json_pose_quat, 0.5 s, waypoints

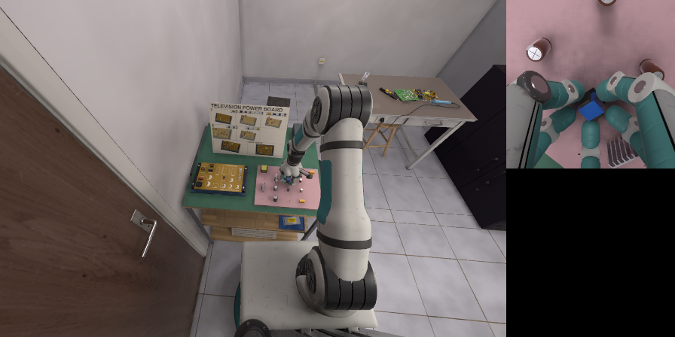R 557 -11 34, 0 -1 -100, 10 99 -1, 29, tips 0 -22 147, 21 -7 146, 13 18 147, -13 18 146, -21 -7 147. Base. Camera 16 186 897, 58 -1 -82, -2 -100 0
{"arm": {"position": [0.557, -0.011, 0.034], "rotation": [0.001, -0.051, -0.999, 0.003], "gripper": 0.029, "thumb": [0.000, -0.022, 0.147], "index": [0.021, -0.007, 0.146], "middle": [0.013, 0.018, 0.147], "ring": [-0.013, 0.018, 0.146], "little": [-0.021, -0.007, 0.147]}, "base": [0.000, 0.000, 0.000]}

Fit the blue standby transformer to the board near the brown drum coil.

{"arm": {"position": [0.556, -0.011, 0.033], "gripper": 0.015, "thumb": [0.000, -0.016, 0.147], "index": [0.014, -0.004, 0.147], "middle": [0.008, 0.012, 0.146], "ring": [-0.010, 0.014, 0.146], "little": [-0.013, -0.004, 0.147]}}
